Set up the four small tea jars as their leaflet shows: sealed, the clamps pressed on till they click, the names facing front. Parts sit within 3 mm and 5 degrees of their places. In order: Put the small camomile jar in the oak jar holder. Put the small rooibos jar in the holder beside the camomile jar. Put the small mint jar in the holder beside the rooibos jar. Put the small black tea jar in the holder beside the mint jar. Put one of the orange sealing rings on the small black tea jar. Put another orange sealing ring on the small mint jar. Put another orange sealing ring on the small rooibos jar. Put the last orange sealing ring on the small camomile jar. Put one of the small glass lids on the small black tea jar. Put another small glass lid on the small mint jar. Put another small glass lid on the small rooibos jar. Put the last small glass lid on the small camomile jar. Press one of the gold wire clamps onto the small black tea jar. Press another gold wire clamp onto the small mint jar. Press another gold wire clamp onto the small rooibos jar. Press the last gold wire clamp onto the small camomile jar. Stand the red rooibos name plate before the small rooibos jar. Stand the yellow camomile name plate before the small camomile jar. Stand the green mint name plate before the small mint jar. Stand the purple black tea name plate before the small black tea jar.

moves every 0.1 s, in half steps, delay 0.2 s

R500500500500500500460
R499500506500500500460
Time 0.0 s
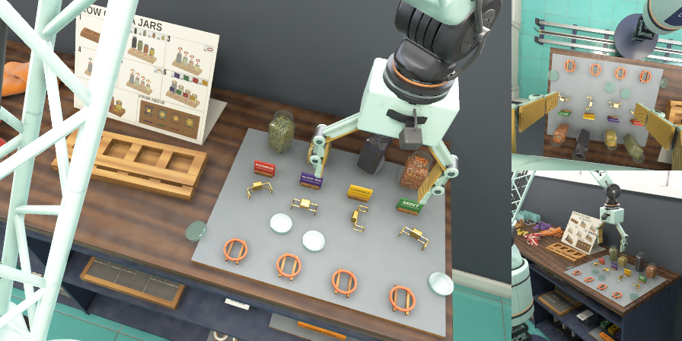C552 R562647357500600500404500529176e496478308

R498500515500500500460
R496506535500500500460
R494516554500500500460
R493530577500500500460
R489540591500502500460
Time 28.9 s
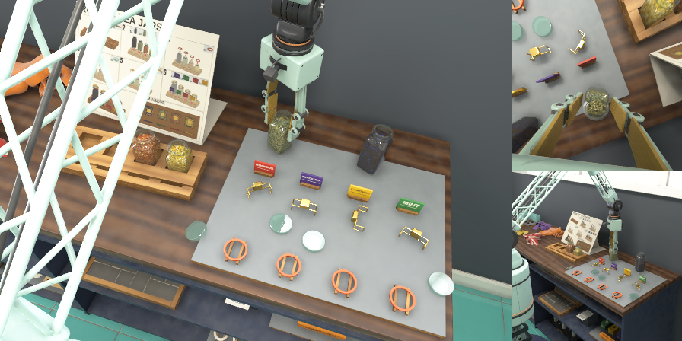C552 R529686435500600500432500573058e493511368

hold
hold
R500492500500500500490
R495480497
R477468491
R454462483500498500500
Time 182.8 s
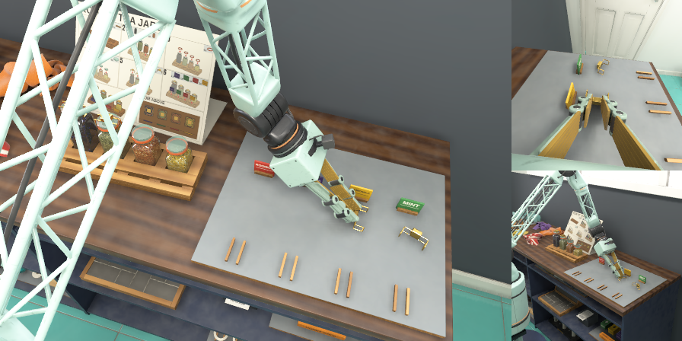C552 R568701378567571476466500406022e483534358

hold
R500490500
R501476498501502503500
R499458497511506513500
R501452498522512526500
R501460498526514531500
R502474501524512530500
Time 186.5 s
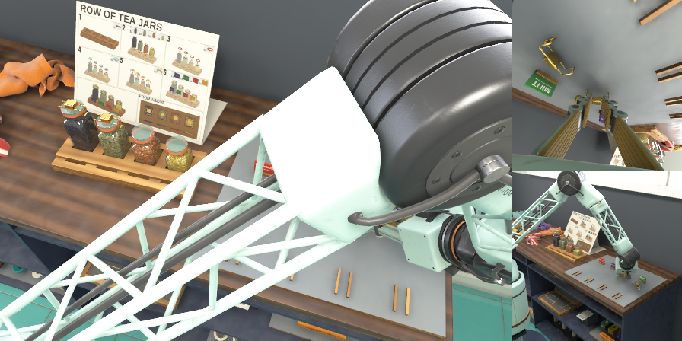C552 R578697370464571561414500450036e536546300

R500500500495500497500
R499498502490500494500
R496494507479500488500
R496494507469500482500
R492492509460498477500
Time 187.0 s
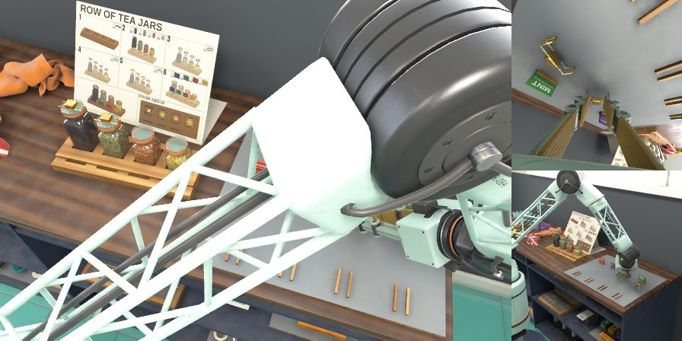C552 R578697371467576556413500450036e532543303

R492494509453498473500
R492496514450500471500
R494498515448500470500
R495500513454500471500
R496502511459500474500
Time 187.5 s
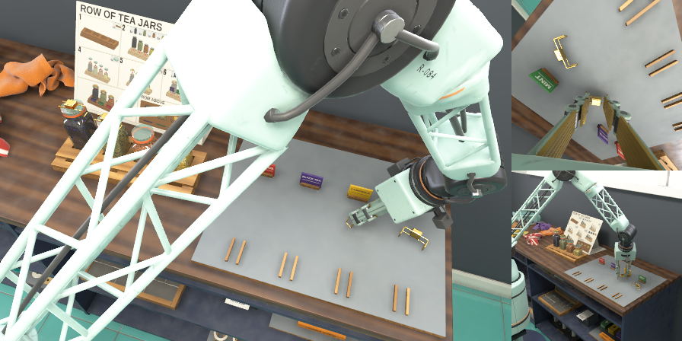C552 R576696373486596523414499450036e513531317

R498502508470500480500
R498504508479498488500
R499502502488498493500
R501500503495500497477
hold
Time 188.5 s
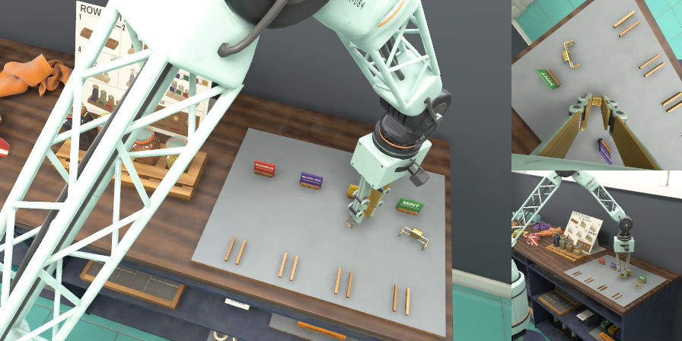C552 R575697375500600500414500450022e505530329

hold
R498488499
R496476500
R478458506
R456450516500502500500
R426450524500506500500
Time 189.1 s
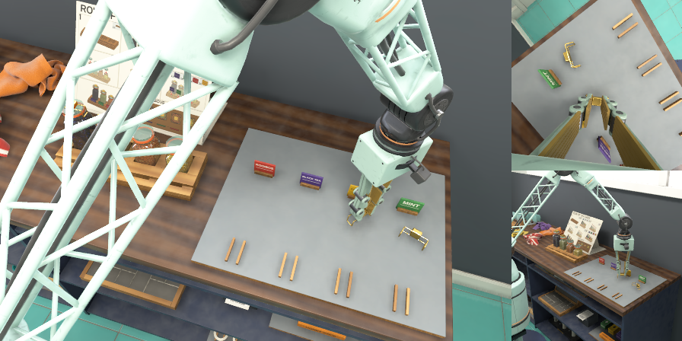C552 R574692376500600500414500450022e502527327

R404458530499510502500
R392470535499514502500
R389476536498518503500
R389478536500520504500
R389478536501522505500
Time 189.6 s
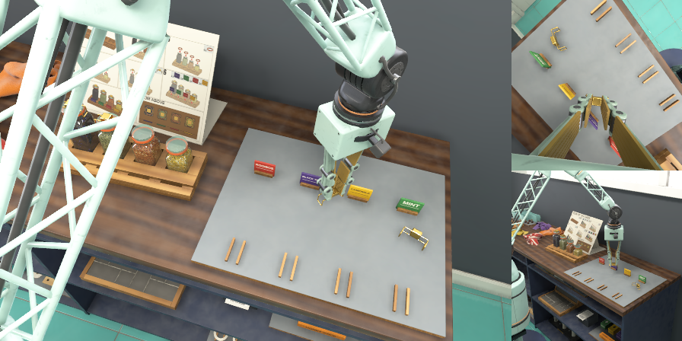C552 R550682383502600500409502459022e483517327

R388478535501524505500
R389480536501524505500
R389480536500522504500
R389478536500522504500
R388478537501522505500
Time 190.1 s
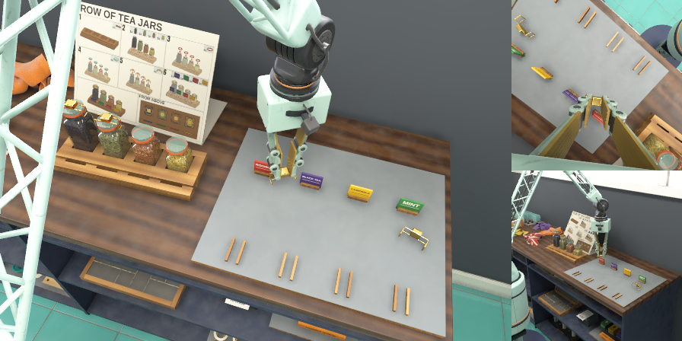C552 R521676392502600500402502478022e465510328

R389478536501522505500
R389480536501522505500
R389478536501524505500
R388480537501522505500
R387478536501522505500
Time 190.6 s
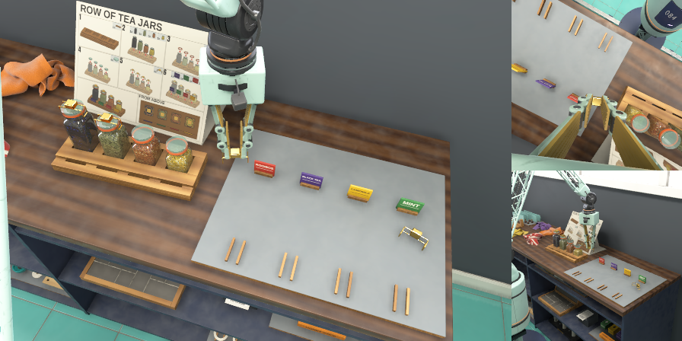C552 R493671402502600500400502499022e449505327

R387480536500522504500
R389478536500522504500
R390478538501520505500
R391478537501516505500
R394482536501512505500
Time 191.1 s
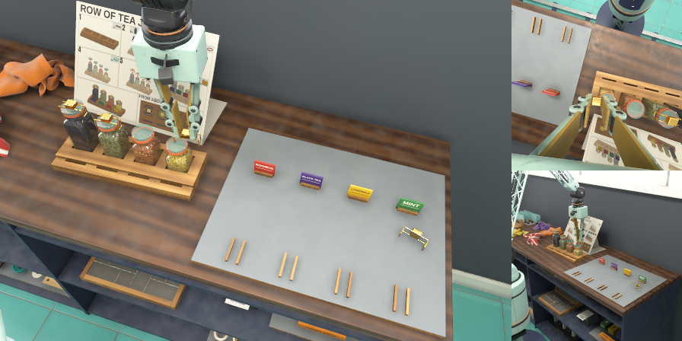C552 R464665411503600499402503518022e435503326

R400488533500508507500
R421502526
R446516517501502505500
R473524510
R491524504
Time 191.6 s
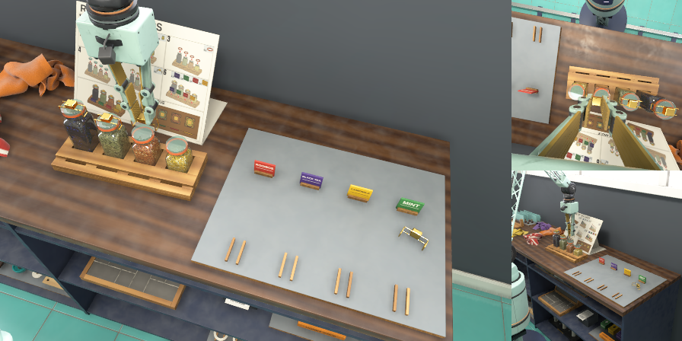C552 R442663418502600499403502524022e427503329

hold
R502506501
hold
hold
hold
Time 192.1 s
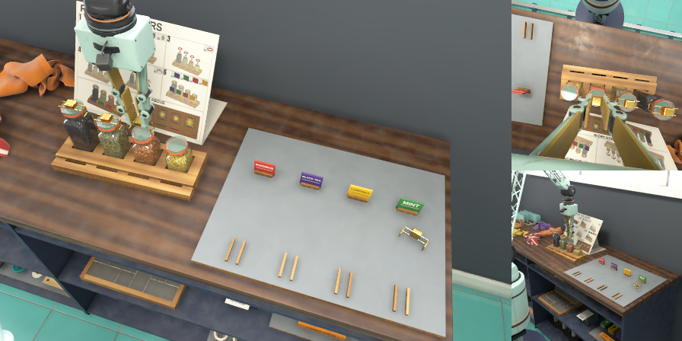C552 R441667419500600500403500525022e427504331

R498506499
R498512499
R500518500
R500520500
R500520500
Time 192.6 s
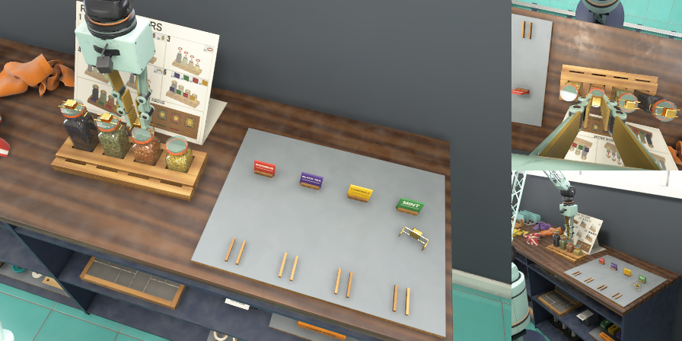C552 R441669418500600500403500525022e427504332

R500520500
R500516500
R499514502
R500508500
hold
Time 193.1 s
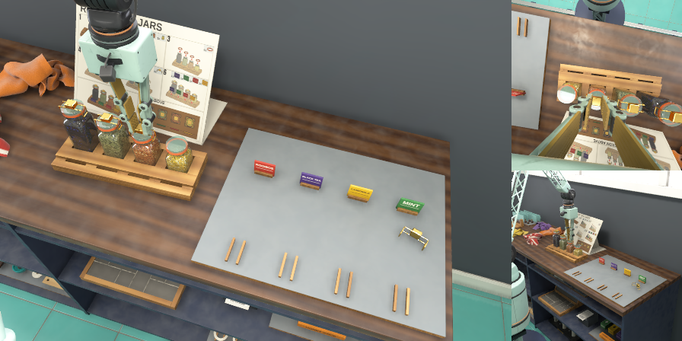C552 R441673418500600500403500525022e428506335

hold
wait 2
R500512500
R500520500
R500528500
R501534498
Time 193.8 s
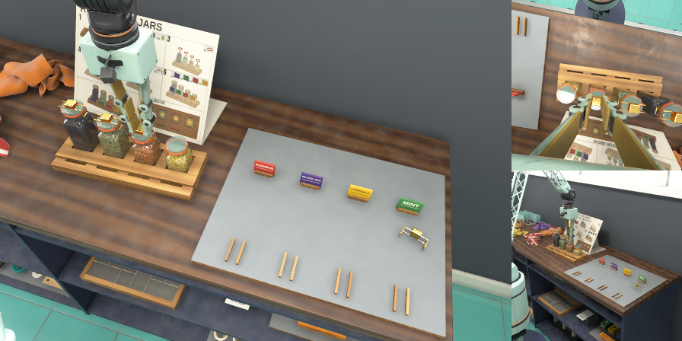C552 R441674419500600500403500525022e428506336

R499534497
hold
R498522499
R500508500
R501498498
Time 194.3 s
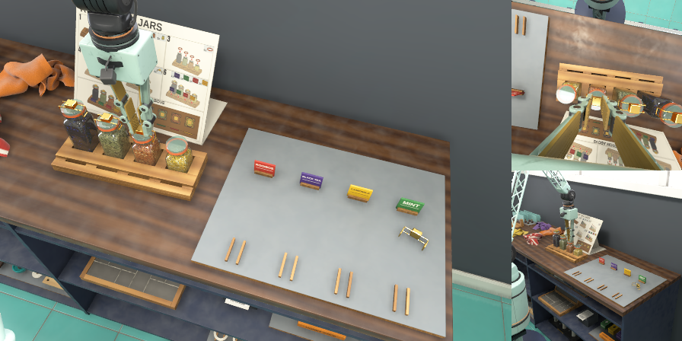C552 R441674419500600501403500525022e428506336

R501488498
R499484497
R498484499
hold
R500496500
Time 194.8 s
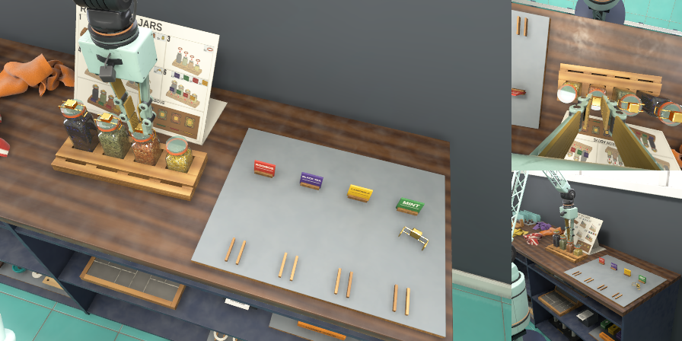C552 R441672418500600501403500525022e428505334

hold
hold
hold
R500504500
R500510500
R500512500
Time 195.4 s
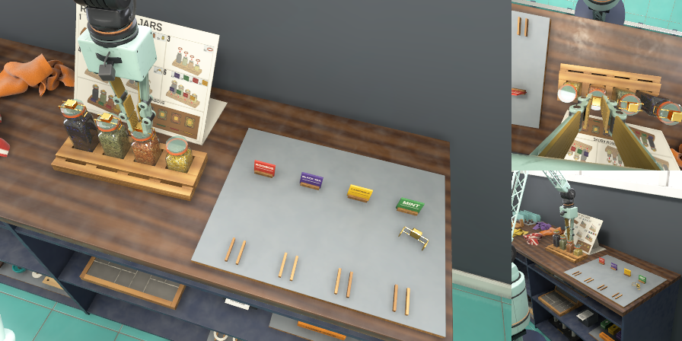C552 R441673419500600501403500525022e428505334

R500508500
hold
R499500497500500500513
hold
hold
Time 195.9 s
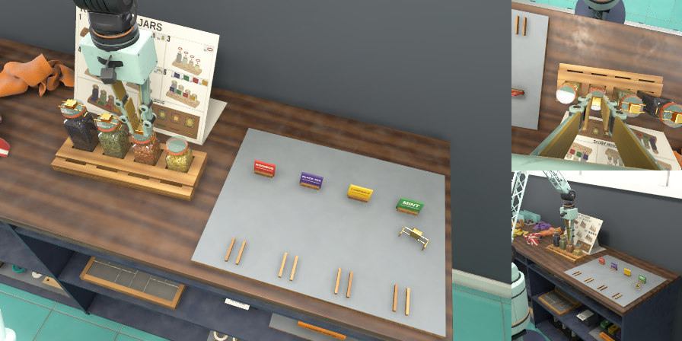C552 R441674419500600501403500525022e428506336

R500500500497500501500
hold
hold
hold
hold
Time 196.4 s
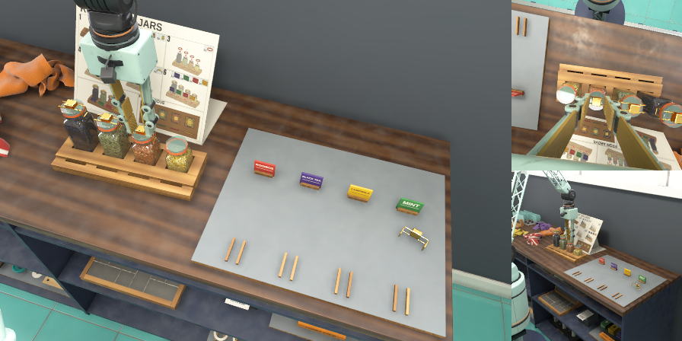C552 R441674418500600500403500525035e428506336

R500490500
R503478499
R509462496
R524456491
R550466478
R575482469497502501500
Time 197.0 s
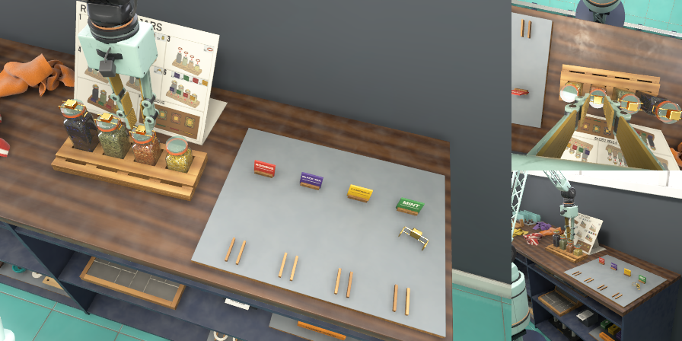C552 R444666417500600500403500525035e428504331

R594500462495504501500
R604510460494504503500
R607516458492506502500
R609518459490508501500
R608518461488508500500
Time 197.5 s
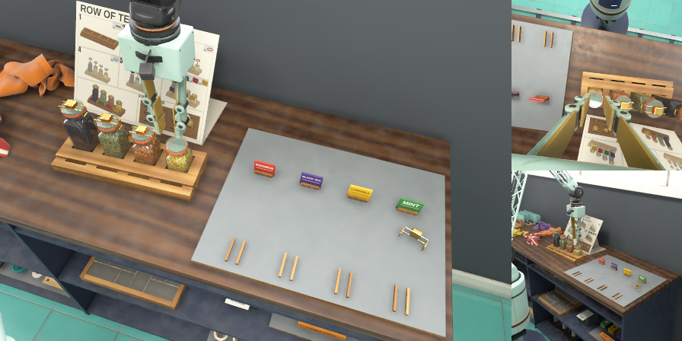C552 R466667408496600497404497528035e439504328

R609518463486508501500
R608518465486508501500
R608518465486508501500
R608520465487508499500
R610520466487508499500
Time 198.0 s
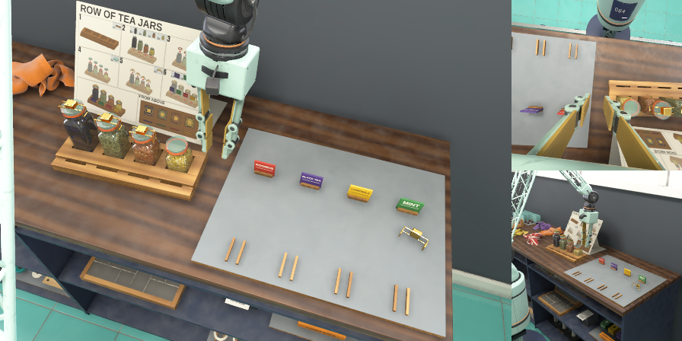C552 R497671398490599487407495536035e456509333

R610518469488508500500
R612518470487508502500
R612520470487508502500
R611520472486508501500
R611520472487508499500
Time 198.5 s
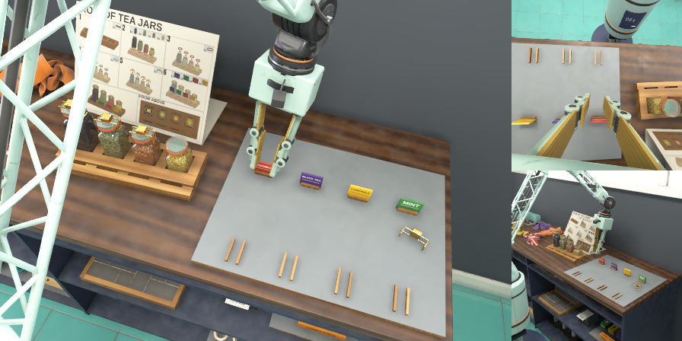C552 R525675390484596478410495543035e476518338

R612520474488508500500
R612520474488508500500
R612520477487508502500
R612520482487508502500
R613520480487508502500
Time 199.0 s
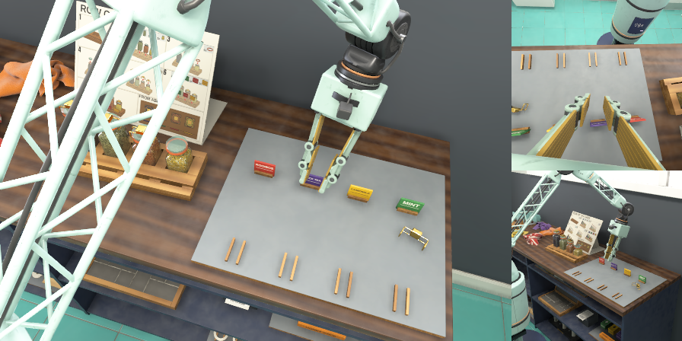C552 R551679384479593471414496550035e497532343

R613520480487508502500
R612522482488506500500
R611522483488506500500
R613520484488506500500
R615522485490504501500
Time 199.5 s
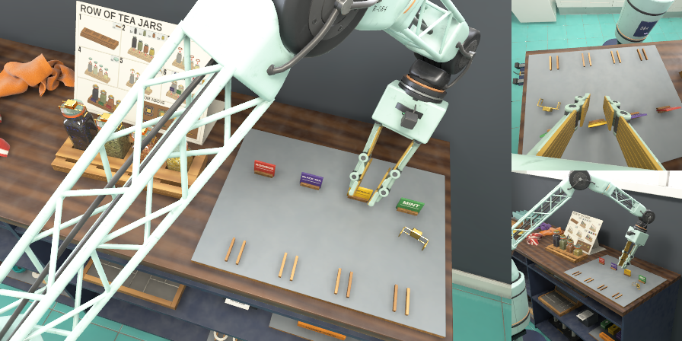C552 R580683379472589464418497557035e520553346

R614522487491504499500
R608520488494502499500
R598520490
R577522491
R553524491498500496500
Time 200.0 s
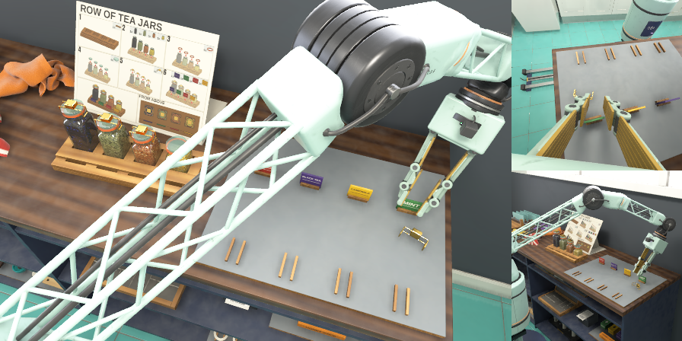C552 R608688375468587461420498560035e539578348

R524522491
R504522493
R498512496
hold
hold
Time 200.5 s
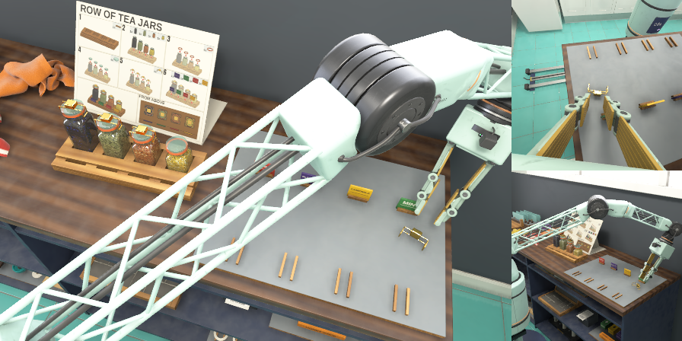C552 R614693373469586460420500561035e544586348

R499500502
hold
hold
hold
hold
R495510497
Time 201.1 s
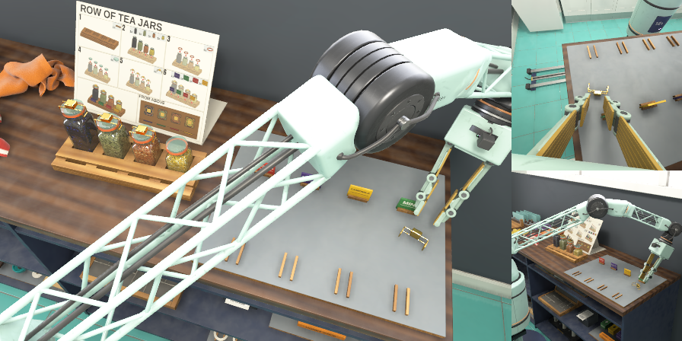C552 R614693373470587460420500560035e543585348

R491520492500498500500
R486532488
R486536485
R488532484
R494520490
R498508496
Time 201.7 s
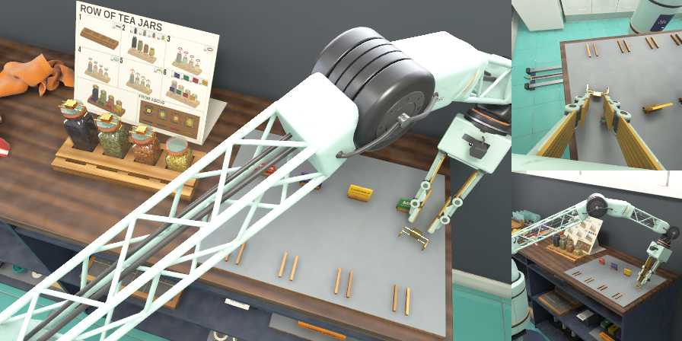C552 R611700370470586459420500560035e543583347

hold
hold
R500500500500500500479
hold
hold
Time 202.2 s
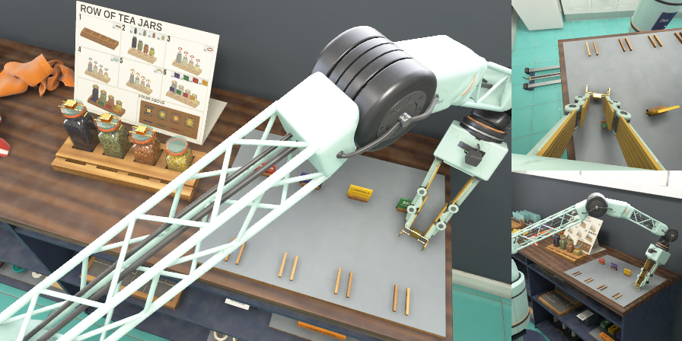C552 R611701370470587460420500560035e543583347

hold
hold
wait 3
R500490500
R500478500503498499500
R500466500514496492500
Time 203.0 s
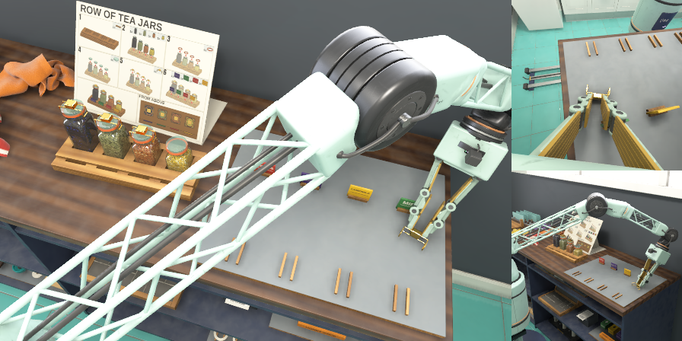C552 R611701370470586460420500560022e543583347

R498462499527496485500
R499462497539494481500
R499472497544492479500
R500478496547492479500
R499482497547492479500
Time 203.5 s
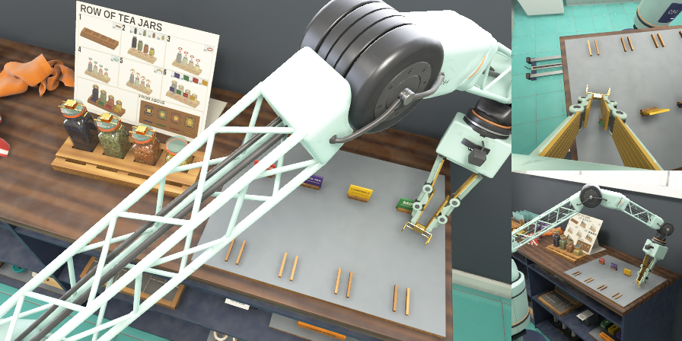C552 R611693370481595475417497555022e533560335

R499482495547494479500
R497484494544494479500
R496486491540494482500
R497490489537494484500
R495494488534494485500
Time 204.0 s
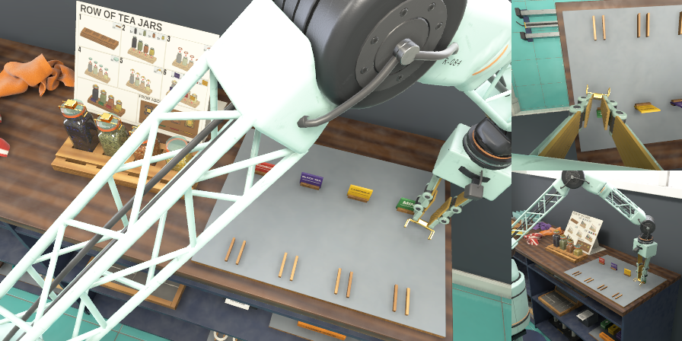C552 R610689368501599516412493547022e521537316

R495496488534494485500
R495500488531494486500
R497502489530494487500
R496502491528494488500
R496502491528494488500
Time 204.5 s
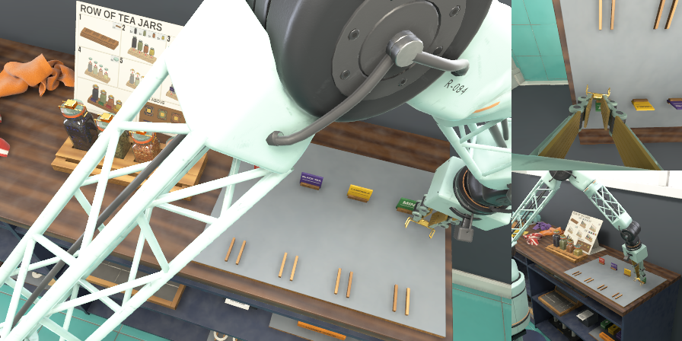C552 R609689366511591540409493541022e518530303

R495504493528494488500
R498504492528494488500
R497504494530494487500
R494504490532494484500
R495508488535494483500
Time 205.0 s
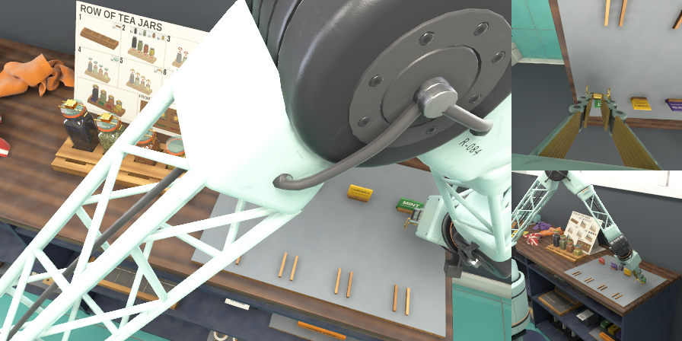C552 R608689364519577561406495535022e522531295

R496506486538492483500
R496512484534492485500
R490522478527494490500
R489528480516496496500
R494528487508498498500
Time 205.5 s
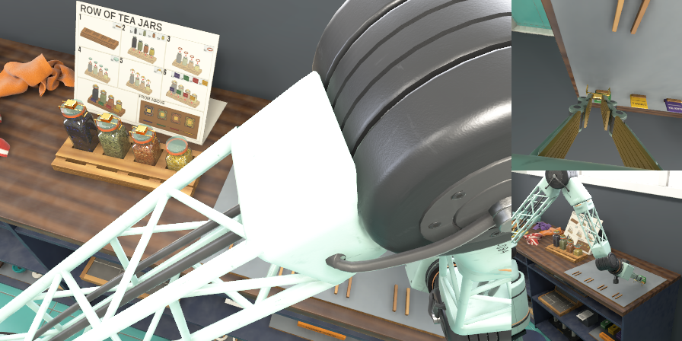C552 R606691360524555580404500529022e534541285

R497520498
R497510501
R497502501497500501500
hold
hold
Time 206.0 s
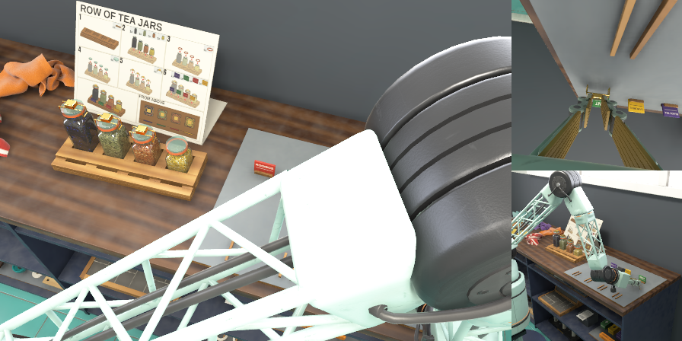C552 R605696358525549583404500528022e538546283

hold
R500502500500500500513
hold
hold
hold
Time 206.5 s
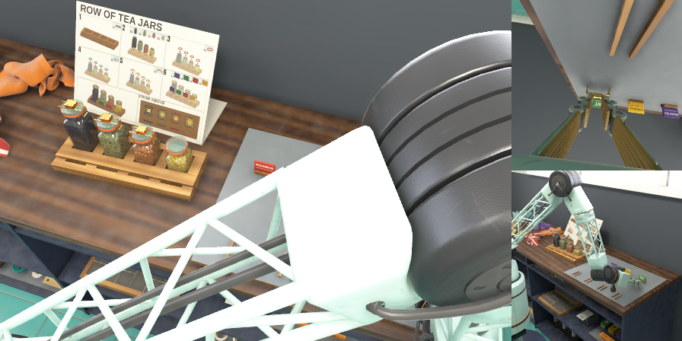C552 R605696358524550583404500528026e538545283

hold
R502498501495500501500
R501498503488500505500
R500494504477500508500
R500494504466500511500
